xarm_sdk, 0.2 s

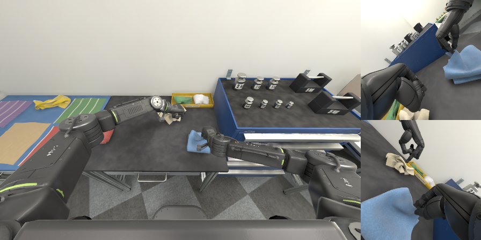R 490 -134 873, 24 2 -97, 97 8 24, 0, tips 12 35 105, 22 41 105, 5 38 104, -8 36 47, -18 36 43. L 595 -6 906, 7 -23 -97, -30 92 -24, 0, tips 18 -37 68, 14 -40 105, 6 -37 63, -9 -34 55, -19 -33 50. Base. Head 0 50. Camera 131 -1 1448, 64 0 -77, 0 -100 0
right.set_servo_cartesian([490.4, -133.5, 872.6, 165.9, 0.0, 94.9])
right.set_gripper_position(0)
right.move_thumb(12.1, 35.1, 104.5)
right.move_index(22.2, 40.9, 105.2)
right.move_middle(4.6, 37.7, 104.5)
right.move_ring(-8.3, 36.3, 47.0)
right.move_little(-18.2, 35.6, 43.0)
left.set_servo_cartesian([595.3, -5.8, 905.9, -166.1, 0.0, -162.2])
left.set_gripper_position(0)
left.move_thumb(17.6, -36.7, 67.7)
left.move_index(14.4, -40.4, 104.7)
left.move_middle(5.6, -36.6, 62.9)
left.move_ring(-8.5, -33.9, 55.5)
left.move_little(-18.5, -32.8, 50.4)
base.move(0.0, 0.0, 0.0)
head.move(-0.1, 50.1)

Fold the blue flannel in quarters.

right.set_servo_cartesian([492.2, -133.2, 871.7, 166.7, -0.1, 94.9])
right.set_gripper_position(6)
right.move_thumb(13.5, 48.6, 99.1)
right.move_index(17.9, 32.2, 101.3)
right.move_middle(4.4, 34.0, 102.6)
right.move_ring(-8.6, 35.6, 46.6)
right.move_little(-17.9, 35.6, 43.0)
left.set_servo_cartesian([595.3, -5.9, 905.9, -166.1, 0.1, -162.2])
left.move_thumb(17.5, -36.7, 67.7)
left.move_index(14.5, -40.6, 105.1)
left.move_middle(5.7, -36.6, 62.8)
left.move_ring(-8.5, -33.9, 55.4)
left.move_little(-18.6, -33.1, 49.8)
head.move(0.0, 50.1)
